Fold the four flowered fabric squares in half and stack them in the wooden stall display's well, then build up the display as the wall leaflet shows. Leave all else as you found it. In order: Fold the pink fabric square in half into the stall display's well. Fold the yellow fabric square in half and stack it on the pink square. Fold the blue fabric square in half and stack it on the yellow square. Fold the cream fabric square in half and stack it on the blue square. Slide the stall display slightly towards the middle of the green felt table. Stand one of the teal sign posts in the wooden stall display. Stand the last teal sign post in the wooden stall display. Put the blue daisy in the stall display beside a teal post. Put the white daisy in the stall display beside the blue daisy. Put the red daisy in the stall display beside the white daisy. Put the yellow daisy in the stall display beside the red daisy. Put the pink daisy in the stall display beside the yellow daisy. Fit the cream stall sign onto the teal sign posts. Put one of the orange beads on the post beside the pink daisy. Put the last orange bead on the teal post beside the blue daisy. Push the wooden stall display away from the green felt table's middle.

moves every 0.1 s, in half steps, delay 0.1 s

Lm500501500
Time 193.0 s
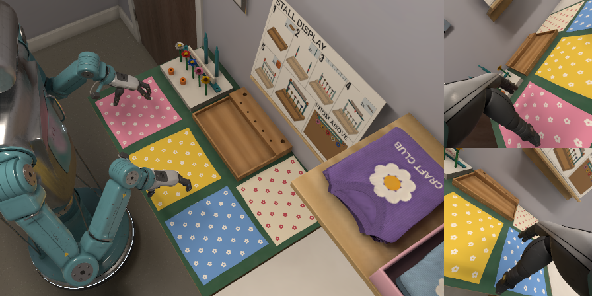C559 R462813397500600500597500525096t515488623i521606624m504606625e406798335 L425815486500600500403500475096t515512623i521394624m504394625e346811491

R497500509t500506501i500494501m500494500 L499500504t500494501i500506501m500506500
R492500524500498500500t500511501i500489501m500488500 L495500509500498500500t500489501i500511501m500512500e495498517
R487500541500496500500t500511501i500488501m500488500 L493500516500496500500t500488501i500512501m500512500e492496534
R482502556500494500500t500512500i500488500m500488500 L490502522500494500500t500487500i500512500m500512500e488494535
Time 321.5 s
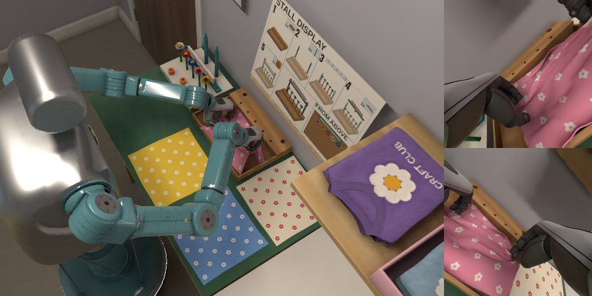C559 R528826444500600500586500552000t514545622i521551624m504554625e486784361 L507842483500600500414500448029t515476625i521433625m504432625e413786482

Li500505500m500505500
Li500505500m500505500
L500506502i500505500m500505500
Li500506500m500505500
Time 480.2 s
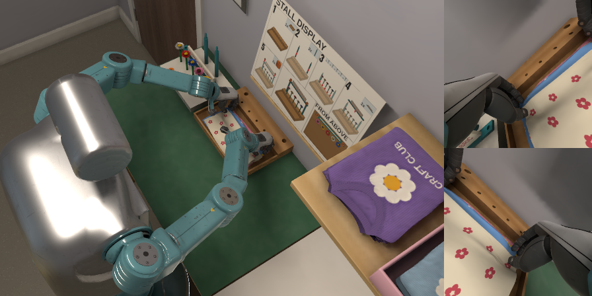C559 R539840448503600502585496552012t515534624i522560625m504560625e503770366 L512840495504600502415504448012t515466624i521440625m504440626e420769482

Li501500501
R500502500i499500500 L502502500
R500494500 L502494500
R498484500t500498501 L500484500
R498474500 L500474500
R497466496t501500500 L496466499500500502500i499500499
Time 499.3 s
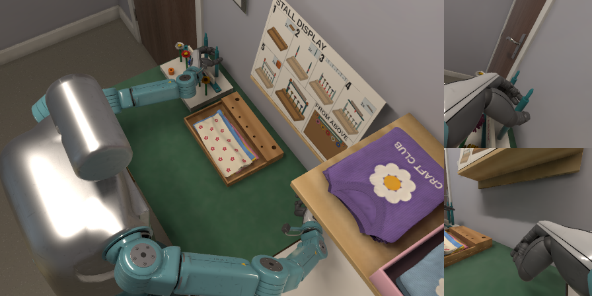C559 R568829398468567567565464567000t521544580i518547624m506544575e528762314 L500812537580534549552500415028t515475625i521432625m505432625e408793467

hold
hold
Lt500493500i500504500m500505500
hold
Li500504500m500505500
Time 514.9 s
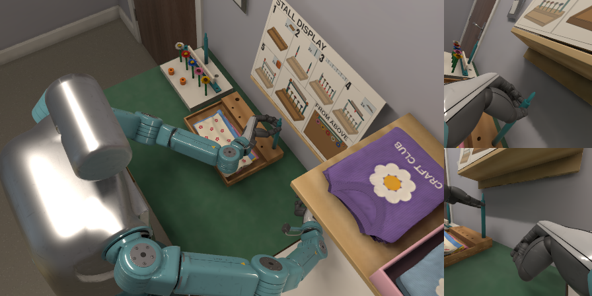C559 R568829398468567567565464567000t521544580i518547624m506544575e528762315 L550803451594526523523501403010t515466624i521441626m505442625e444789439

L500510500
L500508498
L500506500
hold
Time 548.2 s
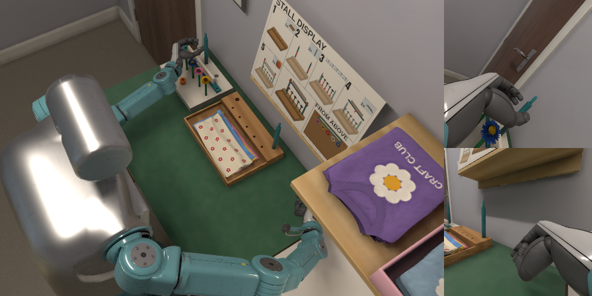C559 R568829398468567567565463567000t521544580i518547624m506544575e528762314 L483807545585514551551500414029t515475624i521432626m504431625e402804451

L500502520
L499502514
L499502508
hold
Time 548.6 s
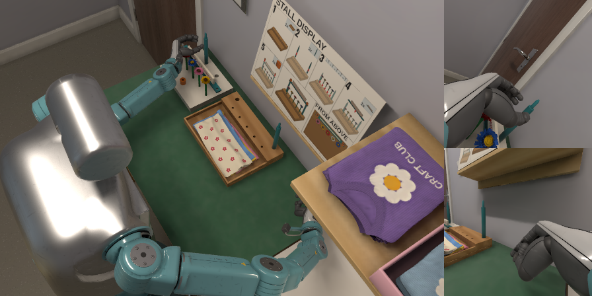C559 R568829398468567567565463567000t521544580i518547624m506544575e528762315 L483808549585514551552500414029t515475624i521432626m504431625e405803452

hold
hold
L505502503
L509504506e521498494
L516506509500498500500e535498492
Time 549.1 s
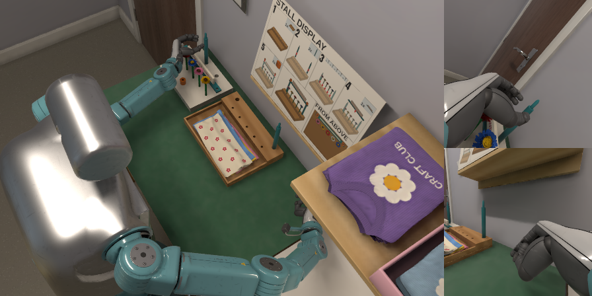C559 R568829398468567567565463567000t521544580i518547624m506544575e528762315 L483808550585514551552500414029t515475624i521432626m504431625e406803452

L520508511e540494495
L520508511e535492500
L518506509
L513506506
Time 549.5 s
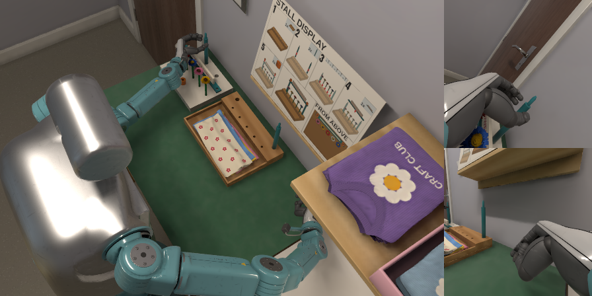C559 R568829398468567567565463567000t521544580i518547624m506544575e528762314 L487809552584514552552500415029t515475624i521432626m504431625e413801451

L511504504
hold
hold
hold
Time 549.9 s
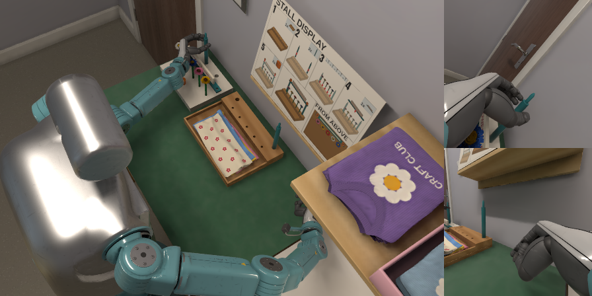C559 R568829398468567567565463567000t521544580i518547624m506544575e528762314 L489810553584514552552500415029t515475624i521432626m504431625e416800452

L500500502t500495500i500506500m500505500
L499500504
Lt500495500i500507500m500505500
Lt500496500i500507500m500505500
Lt500496500i500506500m500505500
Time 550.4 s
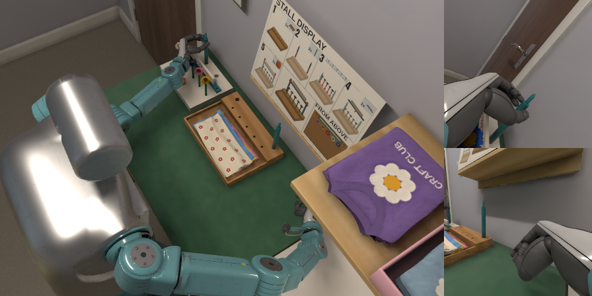C559 R568829398468567567565463567000t521544580i518547624m506544575e528762314 L489810553584514552552500415018t515470624i521438626m504437625e416800452

Lt500496500i500507499m500505500
Lt500501500i500502499m500505500
Lm500505500
Lt501494499i500504499m500500499
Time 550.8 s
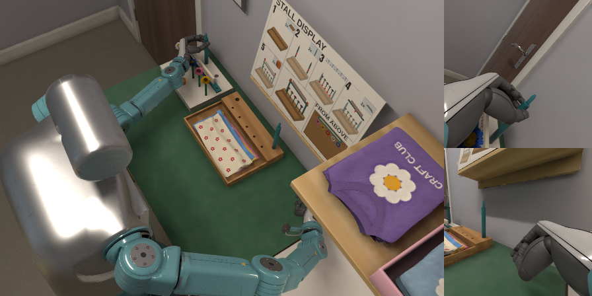C559 R568829398468567567565463567000t521544580i518547624m506544575e528762314 L489810553584514552552500415014t515471625i521442626m504442626e416800452

Lt501486497i500508498m500500499
Lt502480494i499511496m500502498
Li499513495m500504498
Lm500505498
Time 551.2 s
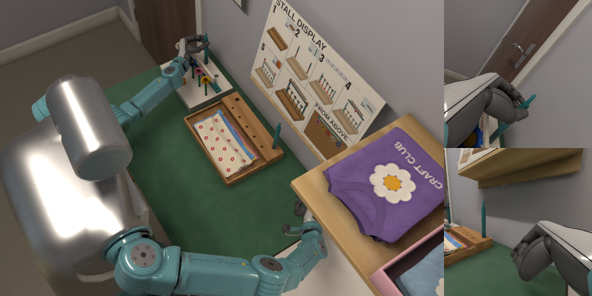C559 R568829398468567567565463567000t521544580i518547624m506544575e528762314 L489810553584514552552500415011t515468625i521443626m504442625e416800452

L500498500i499514495
L500492500
L500486500
L500480500500500498500
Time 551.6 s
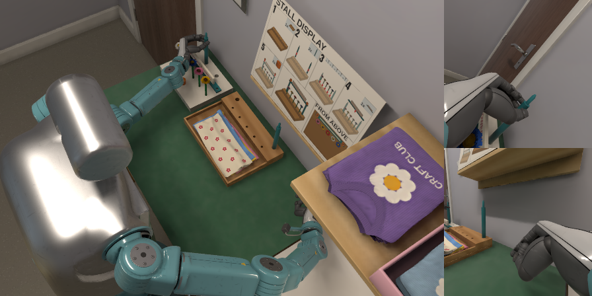C559 R568829398468567567565463567000t521544580i518547624m506544575e528762314 L489810553584514552552500415010t515468625i521443626m504442625e416800452

L500474500
L500470500
L500470500
L500472500
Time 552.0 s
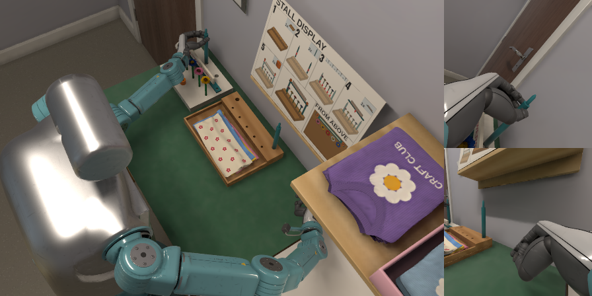C559 R568829398468567567565463567000t521544580i518547624m506544575e528762314 L489804553584514552552500415010t515468625i521443626m504442625e414800453

L500476500
L500480500
L500484500
L500488500
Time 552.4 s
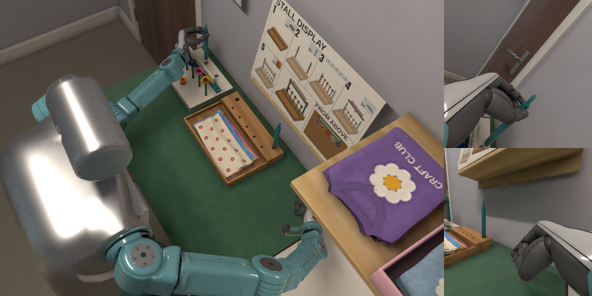C559 R568829398468567567565463567000t521544580i518547624m506544575e528762314 L489799553584514552552500415010t515468625i521443626m504442625e413800455

hold
L500498500
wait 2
L503498493
L508496486500502500500
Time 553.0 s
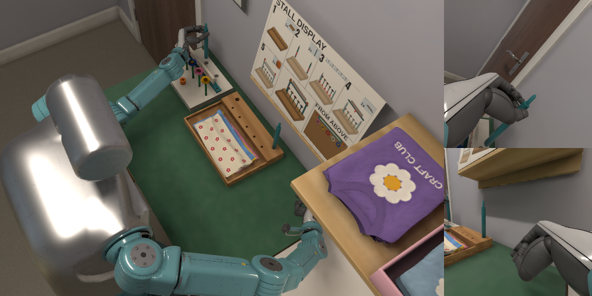C559 R568829398468567567565463567000t521544580i518547624m506544575e528762314 L489798553584514552552500415010t515468625i521443626m504442625e413800455

L513494479
L517494473
L522494466500502498500e503506485
L525494459
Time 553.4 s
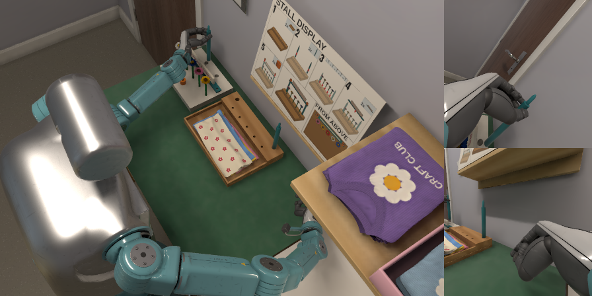C559 R568829398468567567565463567000t521544580i518547624m506544575e528762314 L491797549585514551552500414010t515468625i521443626m504442625e413801453

L528494452500502500500
L533498445500504500500
L535500443e501508484
L535502443e500506488
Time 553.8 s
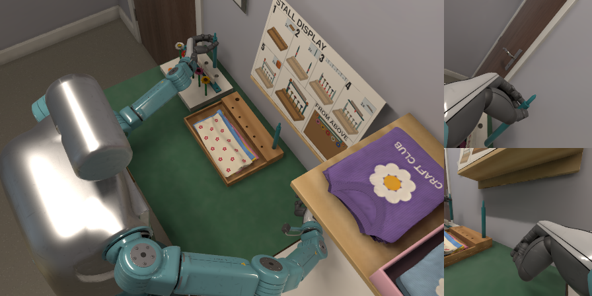C559 R568829398468567567565463567000t521544580i518547624m506544575e528762315 L498796538586513549550499413010t515468625i521443626m504442625e415803448

L533502445500502498500
L535502445
L535502445500504500500
L533502445
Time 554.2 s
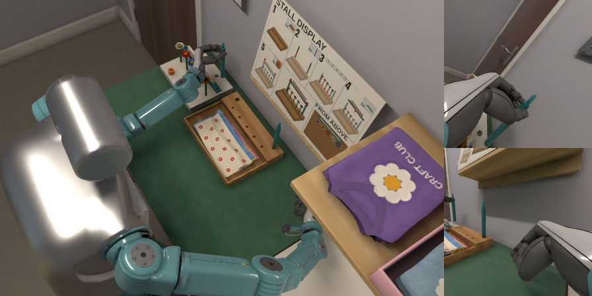C559 R568829398468567567565463567000t521544580i518547624m506544575e528762314 L505796526587513548549499413010t515468625i521443626m504442625e417804443

L533504445500502500500
L531506448500502498500t501483495m501503499e514502473
L528506454
L525506459500502500500
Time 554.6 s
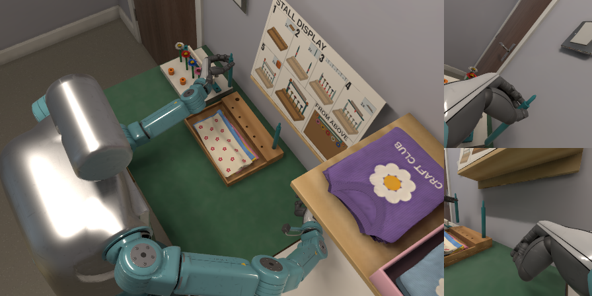C559 R568829398468567567565463567000t521544580i518547624m506544575e528762314 L512797515588513547547499412011t514468625i521443626m504442625e420805436

L522508464
L519510468498502500500e503500495
L516510475e497500507
L513510479t503482495e499500506
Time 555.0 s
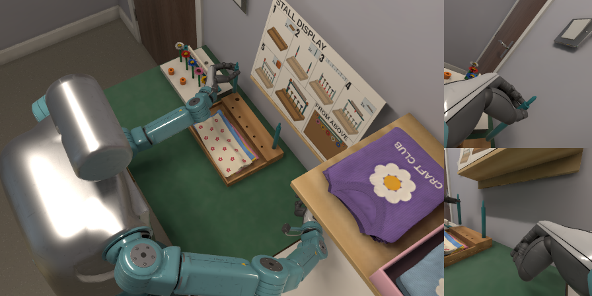C559 R568829398468567567565463567000t521544580i518547624m506544575e528762315 L516799507588513546546498411011t513468625i521444626m504442625e422805433

L509508484
L506506489
hold
hold
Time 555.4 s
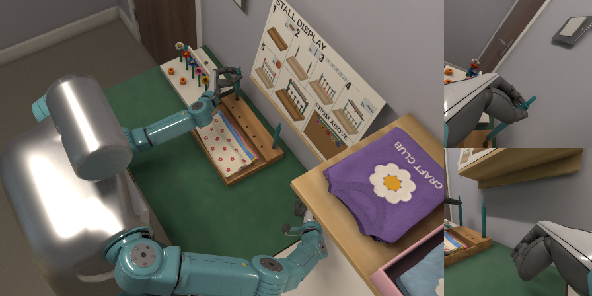C559 R568829398468567567565463567000t521544580i518547624m506544575e528762314 L518800504588513545546498411011t513468625i521444626m504442625e422805433

L500500500
Lt504482494
hold
hold
hold
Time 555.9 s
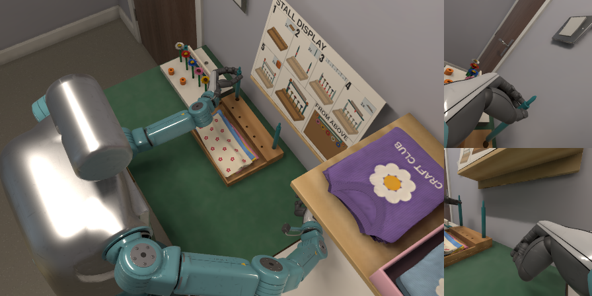C559 R568829398468567567565463567000t521544580i518547624m506544575e528762314 L518800504588513545546498411011t514468625i521444626m504442625e422805433

hold
L502500500498500498500
hold
L500500500496500499500
L500500500
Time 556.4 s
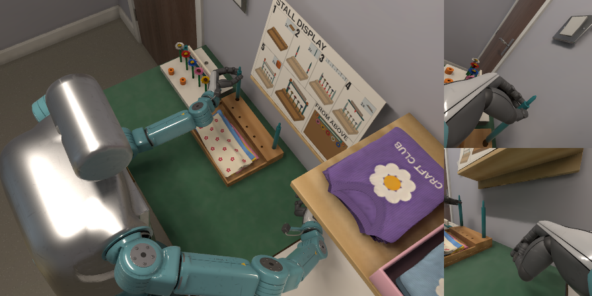C559 R568829398468567567565463567000t521544580i518547624m506544575e528762314 L518800504588513545546497411011t514468625i521444626m504442625e423805433

L500500500496500501500
L502502500496500501500
L500502500496500499500
L500502500
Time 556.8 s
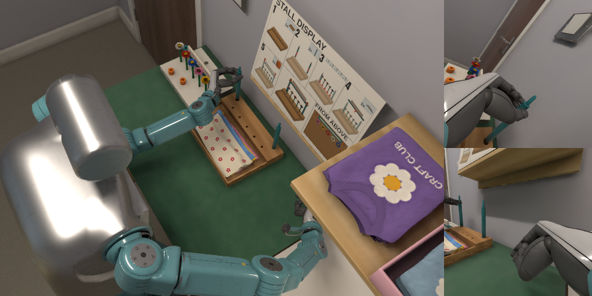C559 R568829398468567567565463567000t521544580i518547624m506544575e528762314 L519801504588514545546494411011t514468625i521444626m504442625e423805432

L500502500498500500500t505482494i499514494
L500504500496500501500
L500506500
L500508500
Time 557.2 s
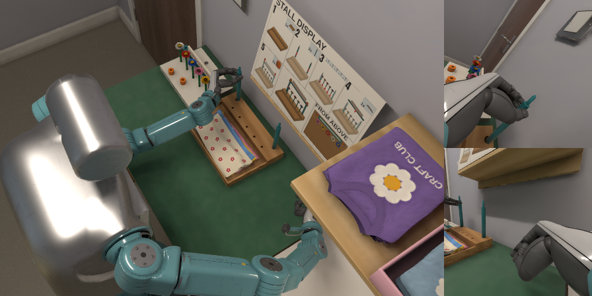C559 R568829398468567567565463567000t521544580i518547624m506544575e528762314 L519801504588515544546492412011t515468625i520443626m504442625e423805432

L500510500
L500512500
L500516500
L500496500t500483494
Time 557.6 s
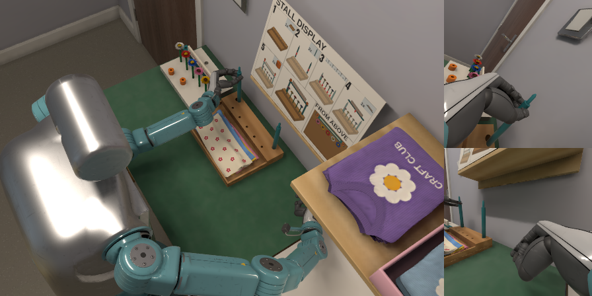C559 R568829398468567567565463567000t521544580i518547624m506544575e528762314 L519803504588515545546492412010t517468625i520443626m504443625e423805432

hold
hold
hold
Lt498483494
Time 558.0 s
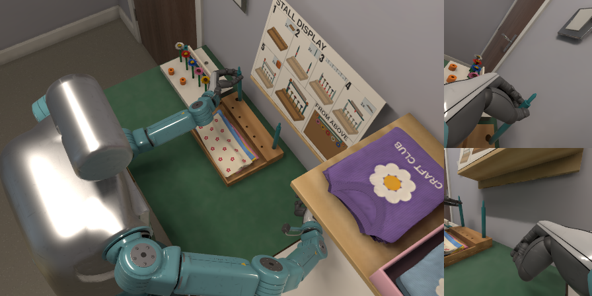C559 R568829398468567567565463567000t521544580i518547624m506544575e528762314 L519802504588515544546492412011t518468625i520444626m504442625e423805432

hold
L498502502
L494502503
L493504505
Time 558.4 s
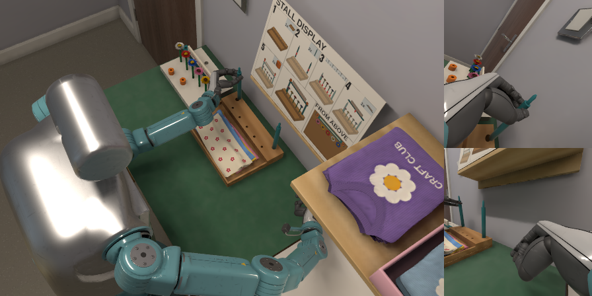C559 R568829398468567567565463567000t521544580i518547624m506544575e528762314 L519802504588515544546492412011t516469625i520444625m504442625e423805432

L491502506
L491500506
L493500505
L494500503
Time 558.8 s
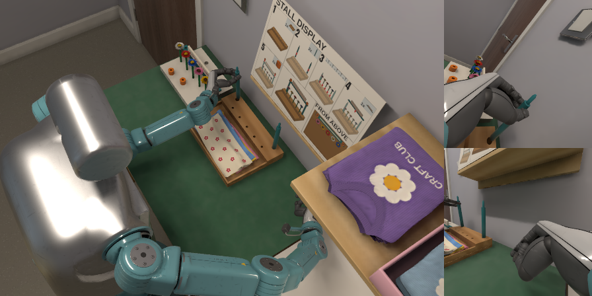C559 R568829398468567567565463567000t521544580i518547624m506544575e528762314 L517803505588515544546492412011t516469624i520444625m504442625e422805432

hold
hold
Lt498483495
hold
hold
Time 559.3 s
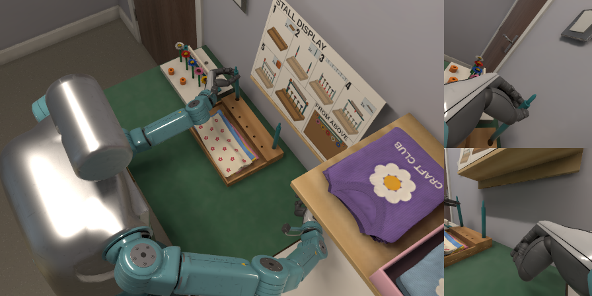C559 R568829398468567567565463567000t521544580i518547624m506544575e528762314 L516803506588515544546491412011t516469625i520444625m504442625e421805432

L499500494
L498498486
L498498486
L498500490
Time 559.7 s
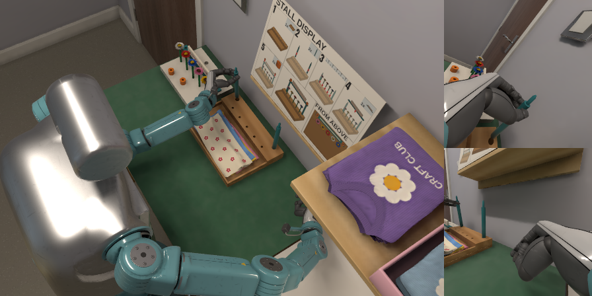C559 R568829398468567567565463567000t521544580i518547624m506544575e528762314 L516802505588515545546492412011t514469625i520444625m504442625e421806432

L499504496
L500506498
L500508500
L500510500500500500500
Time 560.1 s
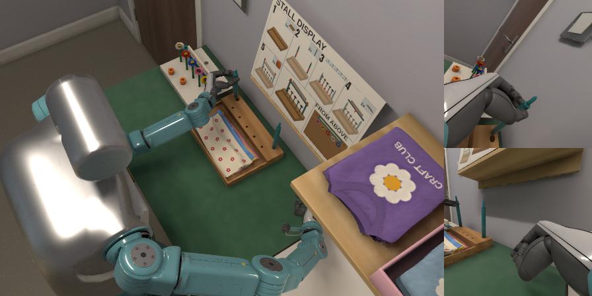C559 R568829398468567567565463567000t521544580i518547624m506544575e528762314 L516803503588515544546492412011t514469625i520444625m504441625e420806431

hold
hold
L501506504t501483495i501511496
L501504506500500500500t500485496i501510496m499503499
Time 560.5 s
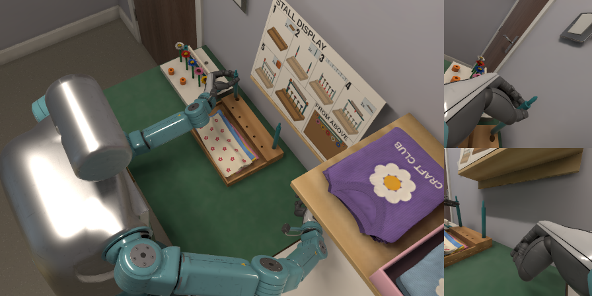C559 R568829398468567567565463567000t521544580i518547624m506544575e528762314 L516803503588514544546492411011t514469625i520445625m505441625e420806431

L501502508502500502500t500486496i500509497
L501502508504500501500t500487496i499508497
L502502510506500501500t500488497m500502500
L502502512506500501500
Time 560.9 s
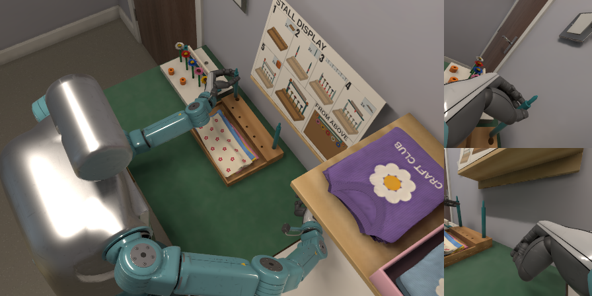C559 R568829398468567567565463567000t521544580i518547624m506544575e528762314 L516803504588514545546494411011t514469625i521444626m503442625e421806431

L502502512506500501500t500489497i499508497
L502500512506500499500
L502500510506500499500
L501500508
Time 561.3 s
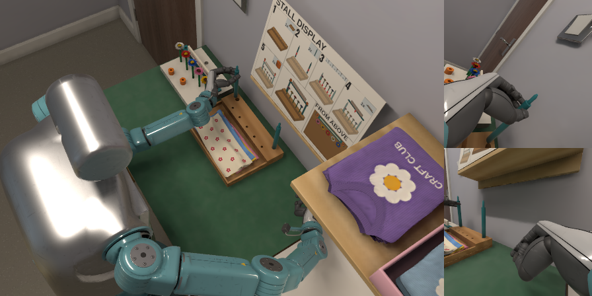C559 R568829398468567567565463567000t521544580i518547624m506544575e528762314 L516803507588512545546498411011t515469625i521444626m504442626e421805433

L503500504504500499500
L501500504
Lt500490497
hold
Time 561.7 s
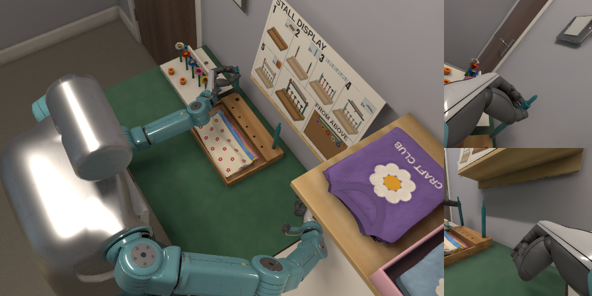C559 R568829398468567567565463567000t521544580i518547624m506544575e528762314 L517803508588511545546500411011t514469625i521444626m504441626e421805434

hold
hold
hold
L502498498498500502500
L502496498496500503500
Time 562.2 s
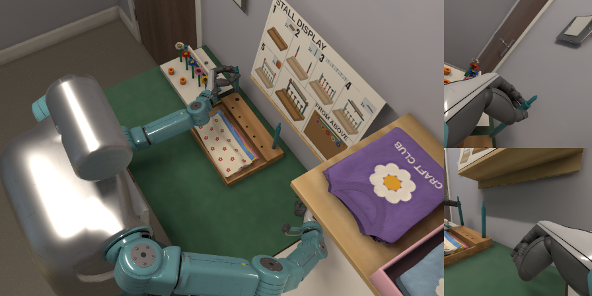C559 R568829398468567567565463567000t521544580i518547624m506544575e528762314 L517803508588511545546500411012t513469625i521444625m504441626e421805434

L503494495494500501500
L503494493492500501500t502490498
L505496493488500502500
L505498493489500504500
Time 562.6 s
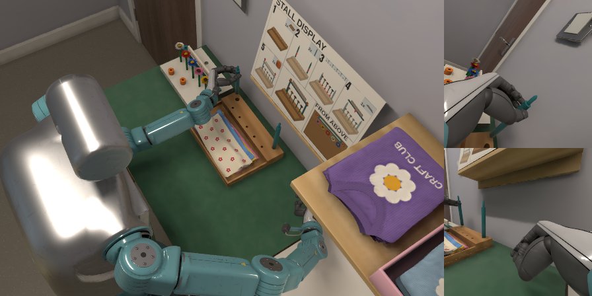C559 R568829398468567567565463567000t521544580i518547624m506544575e528762314 L517802507588514545546497411012t514469625i521444625m504441626e422805433

L505498493489500504500e505498503
L505500493490500502500
L503500495492500501500e500496512
L503498495492500501500e499496514
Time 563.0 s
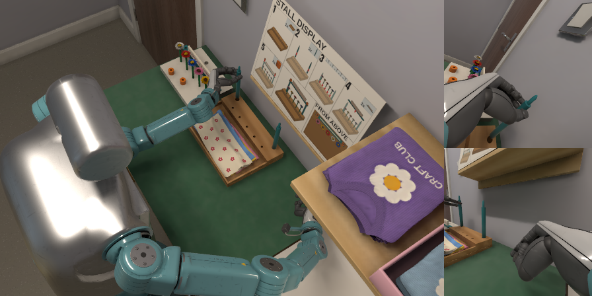C559 R568829398468567567565463567000t521544580i518547624m506544575e528762314 L518802505588520543546489412012t514469625i521444625m504441626e423804433

hold
L502500498496500501500
hold
Lm500503498
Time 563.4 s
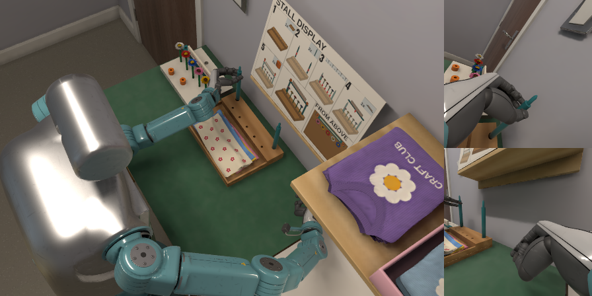C559 R568829398468567567565463567000t521544580i518547624m506544575e528762315 L519802505588522543546487412012t514469625i521444625m504441626e423804435

hold
hold
L498502500
L498504500
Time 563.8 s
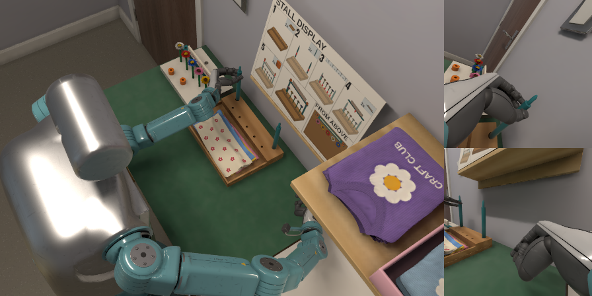C559 R568829398468567567565463567000t521544580i518547624m506544575e528762315 L519802505588522543546487412011t514469625i521444625m503442625e423804435

L498504502
L498506502
L500508500
L500508500
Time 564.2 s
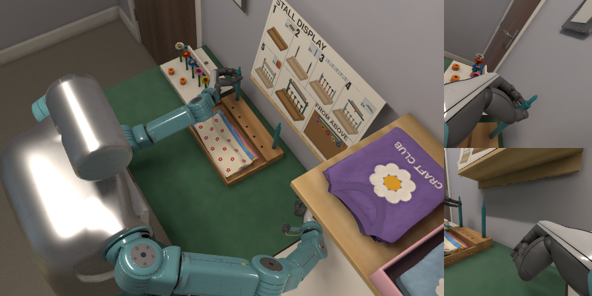C559 R568829398468567567565463567000t521544580i518547624m506544575e528762314 L518803505588522543546487412011t514469625i521444625m503442625e423804435

L500508500
L500510500
L500510500
L500510500
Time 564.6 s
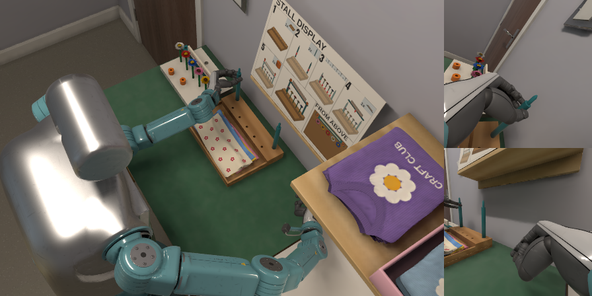C559 R568829398468567567565463567000t521544580i518547624m506544575e528762314 L518805505588522543546487412011t514469625i521444625m503442625e423804435

L500510500
L500508500
L500508500
L500510500
